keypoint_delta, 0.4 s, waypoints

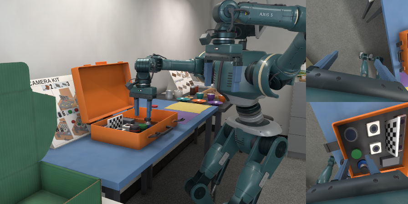R -41 298 1127, -1 100 1, -88 -1 47, 48. L 205 118 796, 0 100 0, -46 0 89, 110. Base. Camera 417, 0 21 98, 100 -1 0

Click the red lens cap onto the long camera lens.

R510475658523500489484502509 L500500500 B500500500
